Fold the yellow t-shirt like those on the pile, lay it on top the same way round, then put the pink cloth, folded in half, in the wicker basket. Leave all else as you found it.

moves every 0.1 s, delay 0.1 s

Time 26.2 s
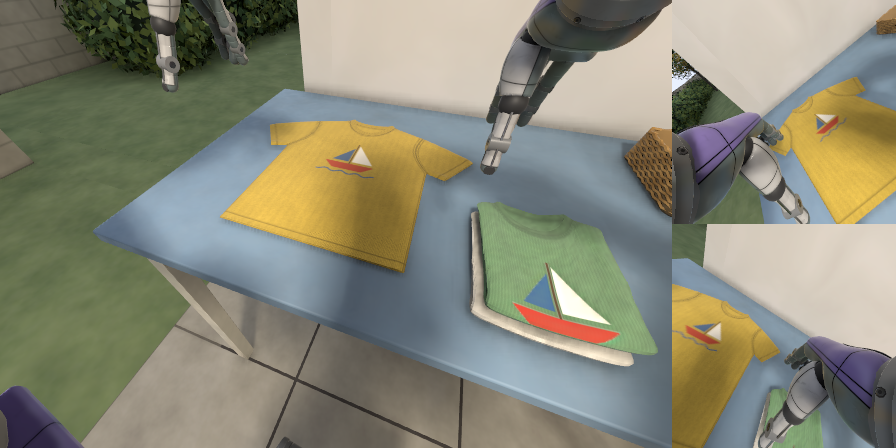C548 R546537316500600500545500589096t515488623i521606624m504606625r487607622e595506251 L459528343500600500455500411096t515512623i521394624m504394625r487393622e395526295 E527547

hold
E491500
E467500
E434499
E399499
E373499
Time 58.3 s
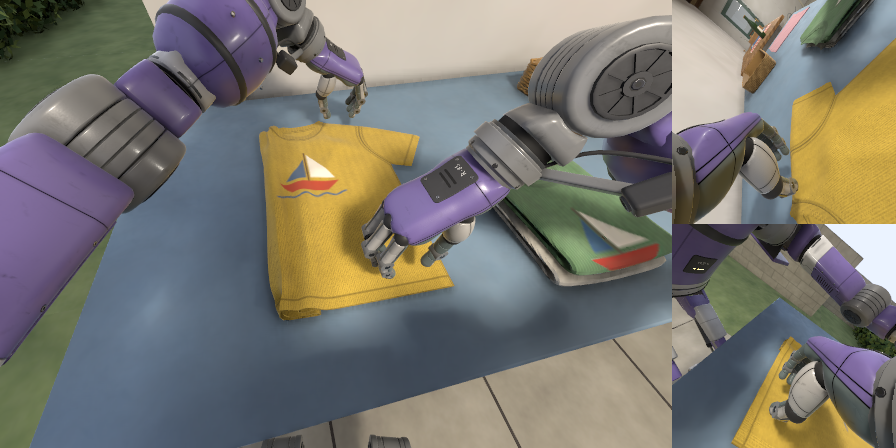C552 R523570288500600500402499478036t515521625i521572625m504572625r488573622e612539268 L502570378494596526403500477036t515479625i521427625m504428625r487427622e448537299 E500552

hold
R500503500 L500503500
R500506500 L500506499
R500509500500499499500 L501509499499500500500
R501510500 L501509499
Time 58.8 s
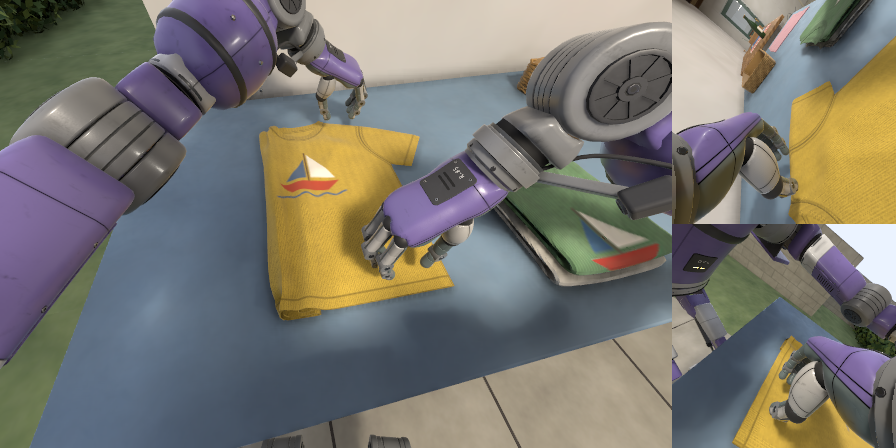C552 R523571288500600500402500478036t515521625i521572625m504572625r487573622e612539268 L502571378494596526403500477036t515479625i521427625m504428625r487427622e448538299 E500552

R501511500 L501510499499501499500
R501510500 L501511499499501499500
R501509500 L501510499
R501507500 L501507499499500500500e499500500
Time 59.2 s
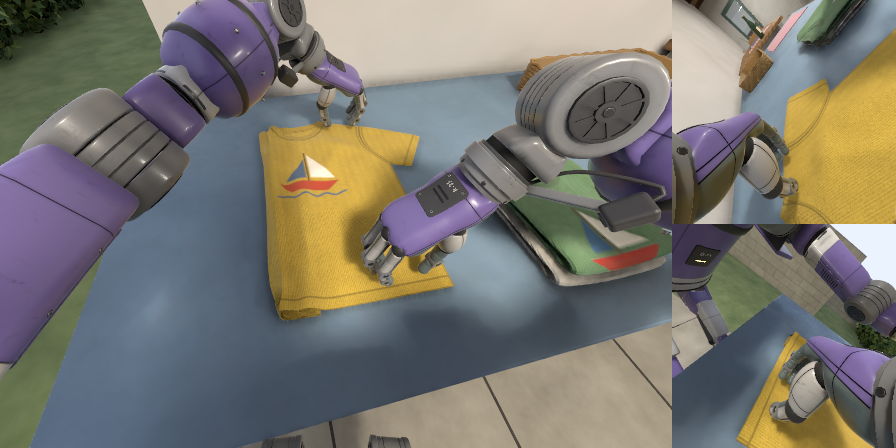C552 R523576288500600500403500477036t515521625i521572625m504572625r488573622e612541267 L503576377495597524402500478036t515479625i521427625m504428625r487427622e449541299 E500552

R500504500 L500504500
hold
hold
hold
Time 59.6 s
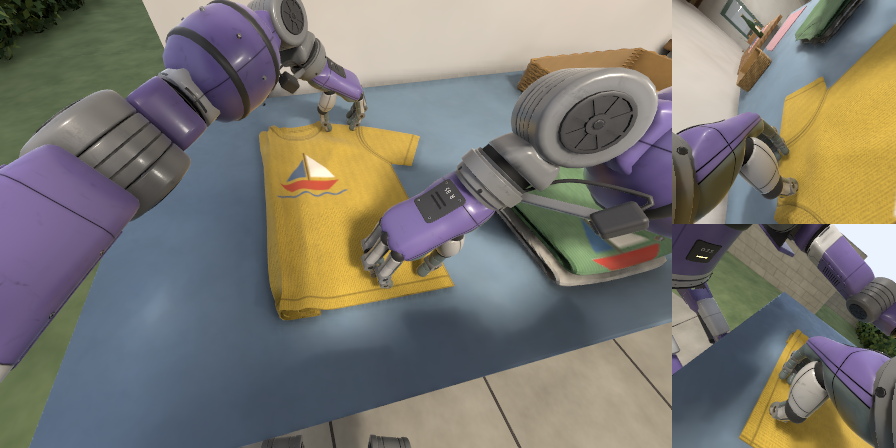C552 R524577288500600500403500477036t515521625i521572625m504572625r487573622e612542267 L503577377495597523402500478036t515479625i521427625m504428625r487427622e449540299 E500552

R500501500
R500502500 L500501500
R500503500 L500503500
L500503501
R500502500 L500503501
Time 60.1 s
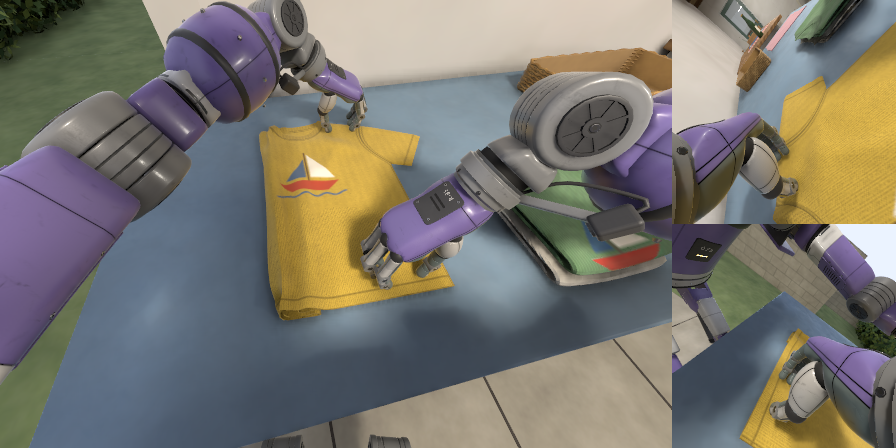C552 R523578288500600500403500477036t515521625i521572625m504572625r488573622e612542267 L503578377495597523402500478036t515479625i521427625m504428625r487427622e449540299 E500552

R500502500 L500503501
R500503500
R500503500 L499504501i500500501
hold
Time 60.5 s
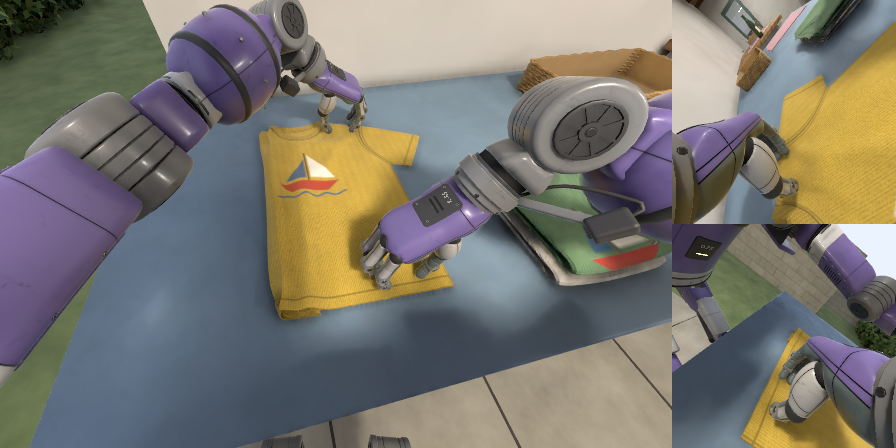C552 R523578288500600500403500477036t515521625i521572625m504572625r488573622e612542267 L503578378495597523402501478036t515479625i521428625m504428625r487427622e449540299 E500552

hold
Rm500501501 L499504501
hold
Ri501500500
Rt500506500i500495500m500495500r500495500 Lt500494500i500505500m500505500r500506500
hold
R501503500m500495500r500495500 Lt500494500i500506500m500506500r500506500
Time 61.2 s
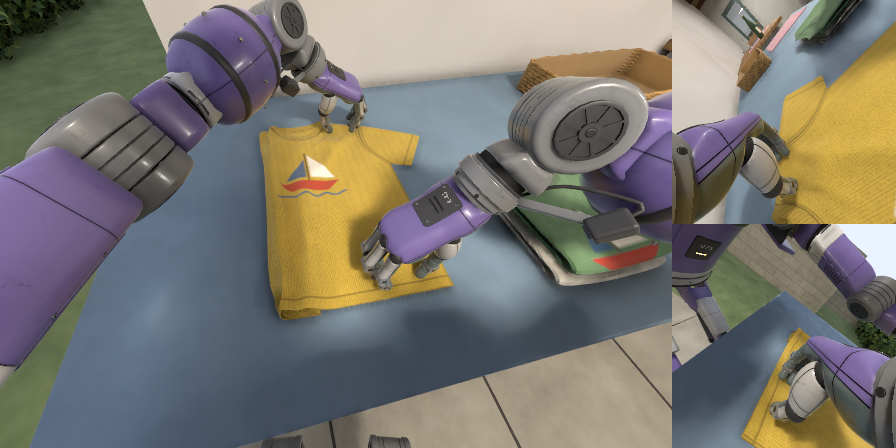C552 R523578288500600500403500477032t515523625i521570625m504570625r487570622e612542267 L503578378496597524402501478031t515476625i521430626m504430626r487430622e449541299 E500552

Rt500505500i500495500m500495500r500495500 Lt500494500i500506500m500506500r500506500
Rt500505500i500495500m500495500r500495500 Lt500495500i500506500m500506500r500506500
R500502501t500506500i500495500m500495500r500495500 Lt500495500i500506500m500506500r500506500
Rt500506500i500495500m500495500r500495500 Lt500494500i500507500m500506500r500506500
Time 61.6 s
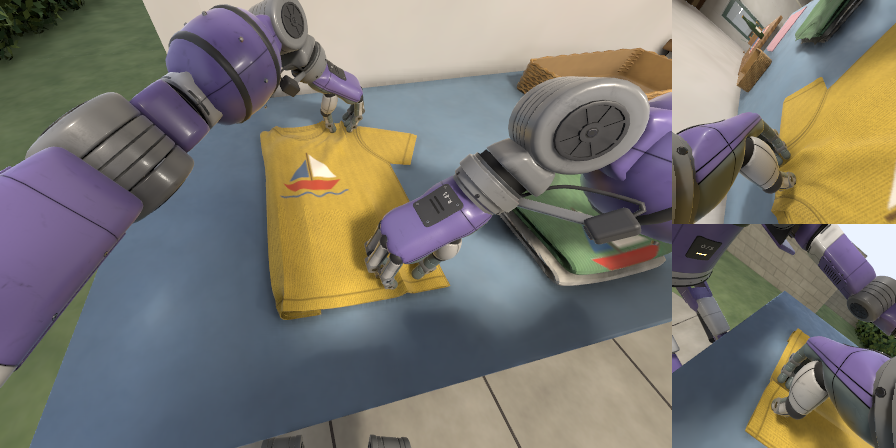C552 R524578288500600500403500477021t514528625i521564625m504564625r488564622e612542267 L503578378496597524402501478018t515470625i521436626m504438626r487438622e449541299 E500552

Rt500506500i500495500m500495500r500495500 Lt500494500i500507500m500506500r500506500
Rt500506500i500495500m500495500r500494500 L498504500t500494499i500507499m500506499r500506500
R500503500t501507499i500495500m500495500r500494500 Lt500494499i501508499m500506499r500506500
Rt501507499i500495500m500495500r500494500 Lt500494500i501507500m500506500r500506500
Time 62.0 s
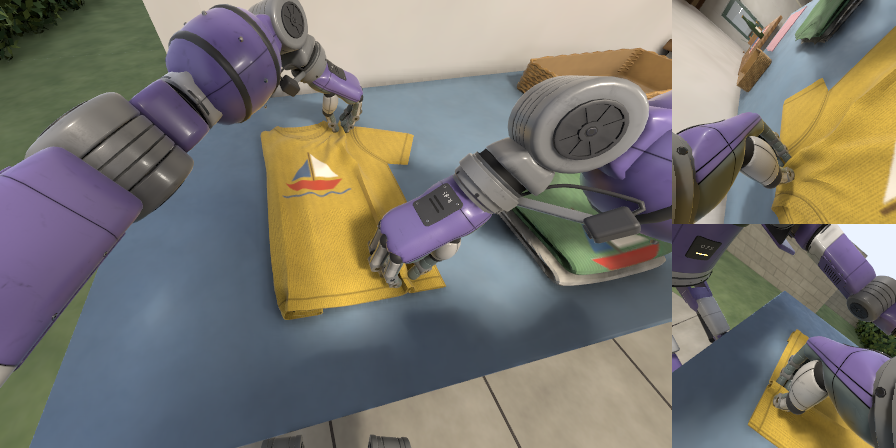C552 R523578288500600500403500477008t514534625i521558626m504557625r487557622e612542267 L503578378496597524402501478003t515463624i521444625m504446625r487446622e449541299 E500552

R500502500t501507499i500494500m500495500r500494500 Lr500506499
Ri500494500m500495500r500494500 Lt500494500i500501499m500505500r500505499
Rt500506499i500493499m500494499r500494500 Lt500491499i500500499m500506499
Rt500506500i500492498m500494499 Lt501488496i499509497m501504498r500502500
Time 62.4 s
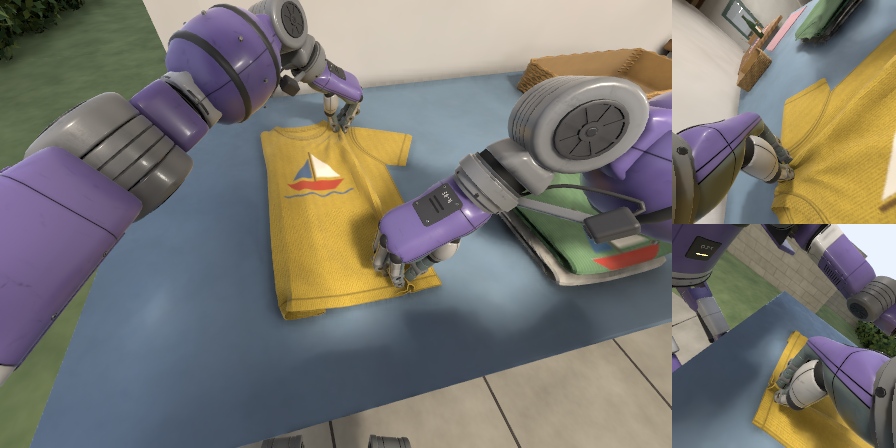C552 R523578288500600500403500477000t515538625i521553626m504553626r487549622e612542267 L503578378496597524402501478000t515463626i521447626m503449627r487452621e449540299 E500552

Rt500505499i500495498m500496499 Lt503474489i498517493m501509495
Rt501516494i499489496m500495497 Lt505462481i497524489m502513493
Rt503529487i498482492m501491495 Lt505459479i496523489m501513493
Rt505538480i497476489m501488494
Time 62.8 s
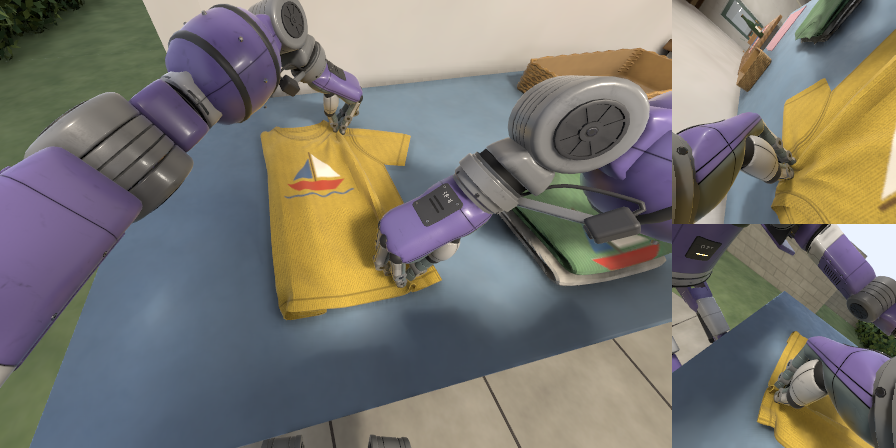C552 R523578288500600500403500477000t515539625i521552626m504551625r487547622e612542267 L503578378495597523402501478000t514461625i523451625m507451626r487453621e449540299 E500552

hold
Lt507461480i496522489
hold
Rt505538480
hold
R501503500
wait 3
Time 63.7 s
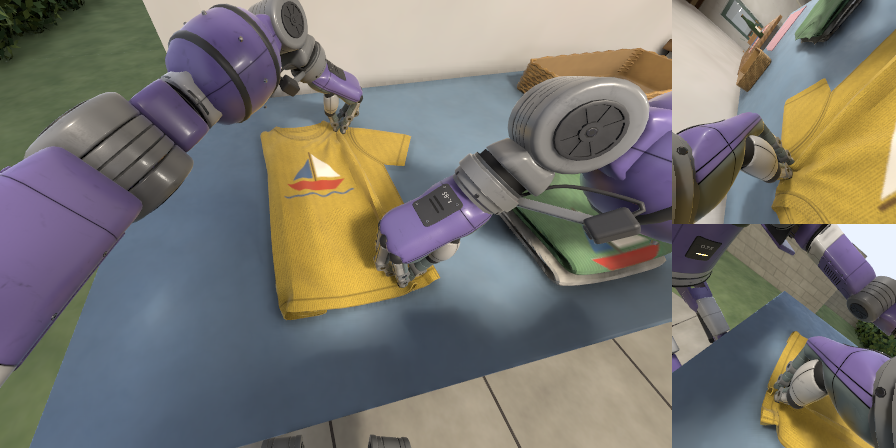C552 R523578288500600500403500477000t515539625i522550626m504550626r487547622e612542267 L503578378495597524402501478000t513461625i522450626m506451626r487453621e449540299 E500552

R501502501
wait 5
R500500500 L499501500
R500496500 L499498500500499501500
R499492500 L498493500
R497488499501501500500 L497489499
R494486498 L494486498
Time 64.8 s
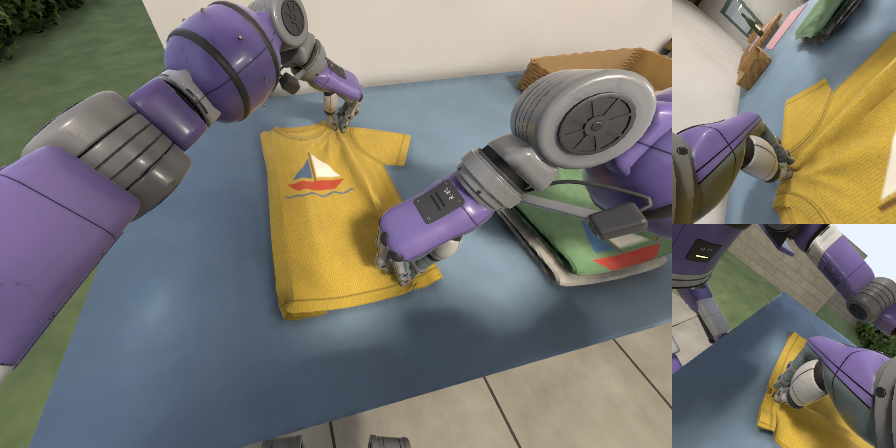C552 R523577288501600500403500477000t515539625i522550626m504550626r487547622e612542267 L502577377494597523403500477000t513460625i522450626m506451626r487453621e448540299 E500552

R491484497502500501500 L491485497
R487484497 L487483497
R485485496501500501500 L485484497
R485486496501500500500 L485486497
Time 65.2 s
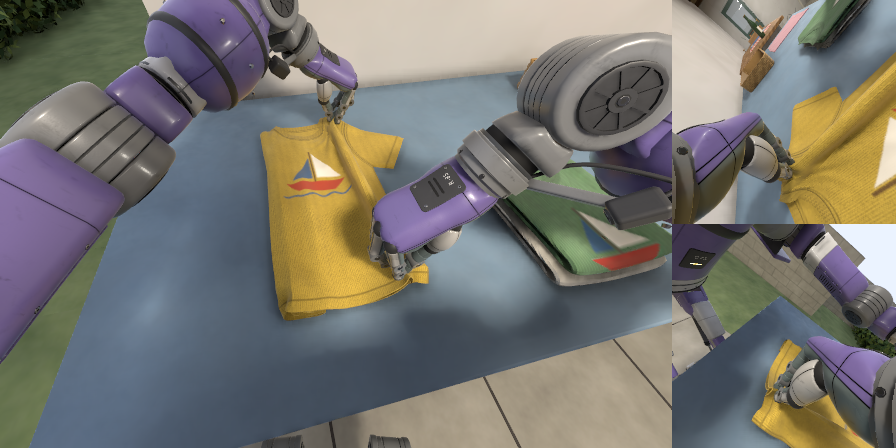C552 R519570287500600502403500478000t515539625i522550626m504550626r487547622e609540272 L498570376494597524403500477000t513460625i522450626m506451626r487453621e443538299 E500552

R487489497501500500500 L487489497
R492494498 L492494498
R497498499 L497498500
hold
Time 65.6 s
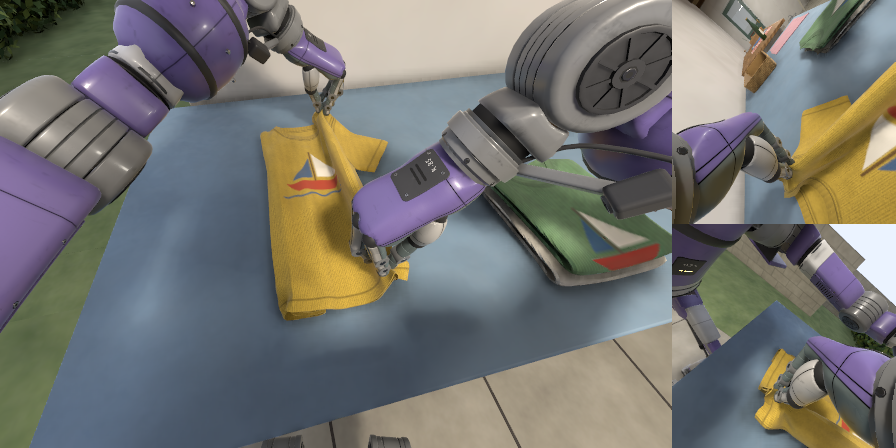C552 R515566286500600503403500478000t515539625i522550626m504550626r487547622e606539275 L494566375494597524403500477000t513460625i522450626m506451626r487453621e440537299 E500552

hold
hold
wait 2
R497497499501500500500 L497497499
R493494498502500501500 L493494498
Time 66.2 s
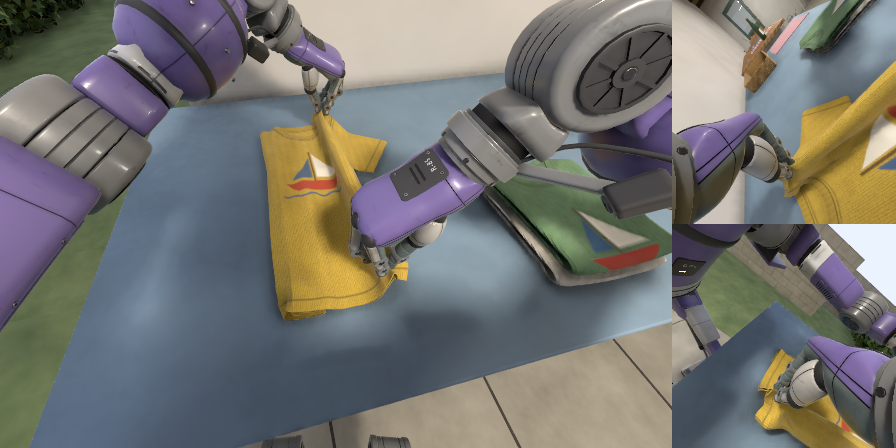C552 R515566286499600503403500478000t515539625i522550626m504550626r487547622e606539275 L494566375494597523403500477000t513460625i522450626m506451626r487453621e440537299 E500552

R490491497503500501500 L489491498
R488490497503500501500 L488490497501500500500
R486488497504500501500 L487488497
R485487496504500501500e490489511 L485487497
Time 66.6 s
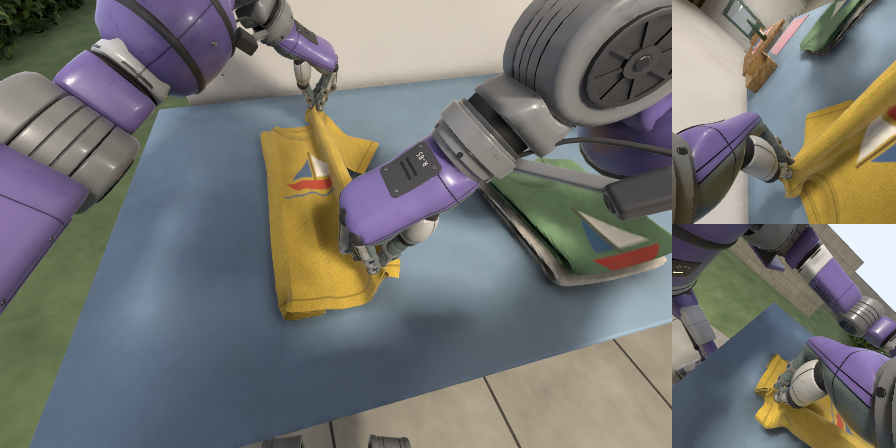C552 R510562285498600507403500478000t515539625i522550626m504550626r487547622e602537279 L489562374494597524403500477000t513460625i522450626m506451626r487453621e436536298 E500552

R484485495504500501500 L484485496501500501500
R484485495504500501500 L483484496
R482485495505500501500 L482484496
R482485495505500501500 L482484496
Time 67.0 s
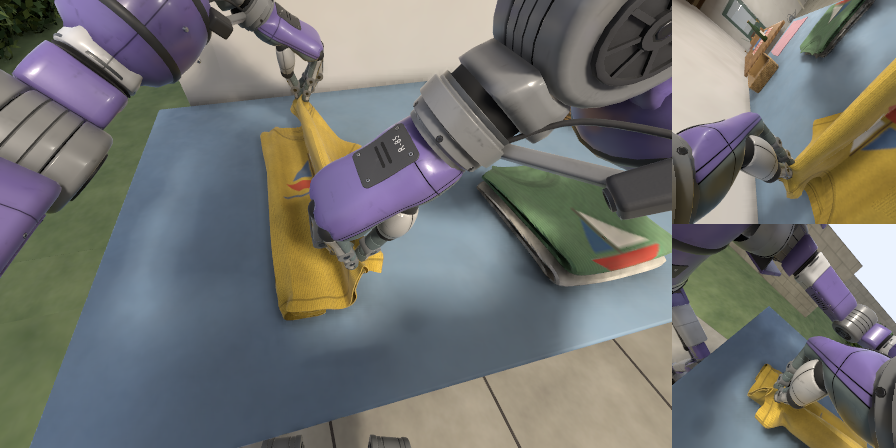C552 R504557284497599513403500478000t515539625i522550626m504550626r487547622e598533283 L484557373493596525403499477000t513460625i522450626m506451626r487453621e432535297 E500552

R481484495505500502500 L481484496501500500500
R481483495505500502500 L481483496
R482484495505500502500 L482484496501500500500
R483485495505500501500 L483484496e488490496
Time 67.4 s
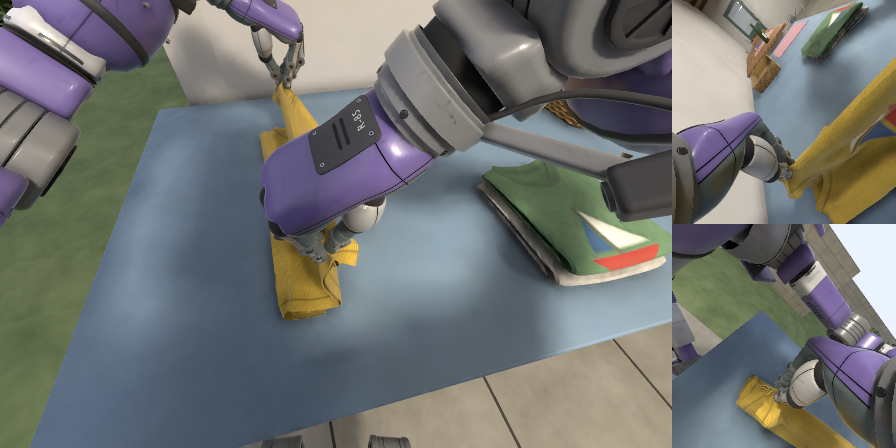C552 R497550282495598520403500478000t515539625i522550626m504550626r487547622e591528288 L476551371493596526403500477000t513460625i522450626m506451626r487453621e427532295 E500552

R484486496504500501500 L484485496501500500500
R484486496504500501500 L484486496
R486487496504500501500 L486488497
R488488496504500501500 L488489497
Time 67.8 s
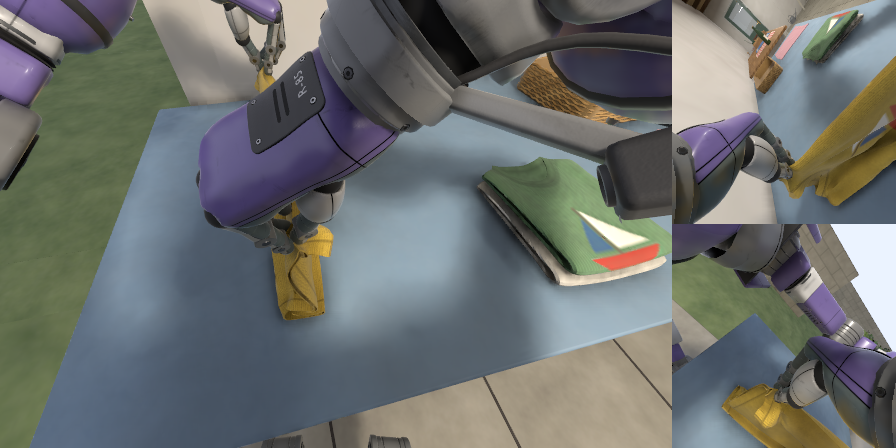C552 R490544280494596526403500478000t515539625i522550626m504550626r487547622e584522292 L469544370493596528403500477000t513460625i522450626m506451626r487453621e422529294 E500552

R490491497 L489490498
R493494498502500501500 L491492498501500501500
R496497499 L495495499
hold
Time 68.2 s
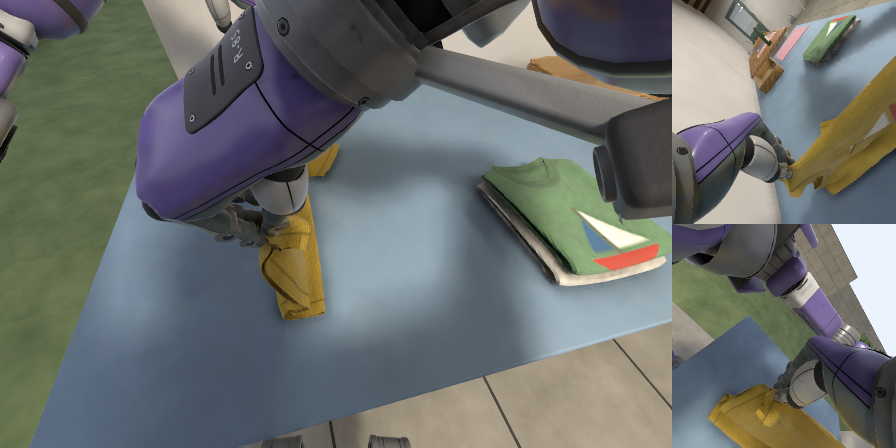C552 R485540279493595530403500478000t515539625i522550626m504550626r487547622e579517294 L464540369493596528403499477000t513460625i523450626m506451626r487453621e420527293 E500552

hold
hold
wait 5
R502503501499500501500 L502504501
R504506502498500501500 L505508501
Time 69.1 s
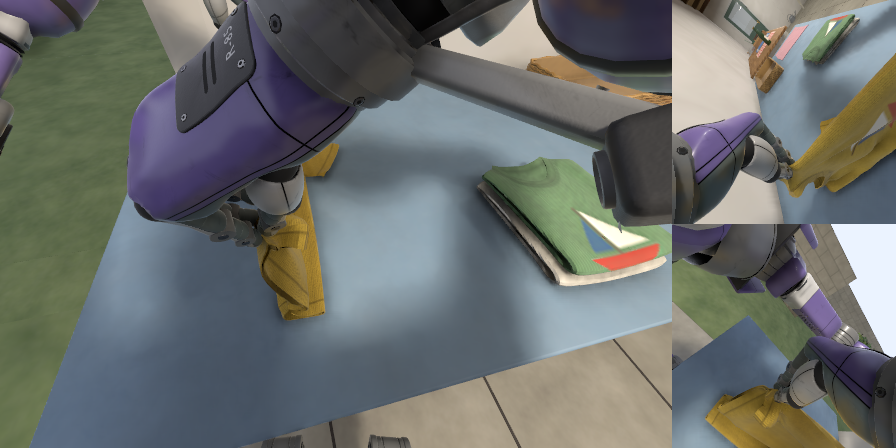C552 R485540279493595530403500478000t515539625i522550626m504550626r487547622e578517294 L464540369493596528403499477000t513460625i523450626m506451626r487453621e420527293 E500552

R507508502498500502500 L508510502500501501500
R509508502498500502500 L509508502
R511508502497500503500 L511508503499500502500
R513507503495500504500 L512508503499500503500
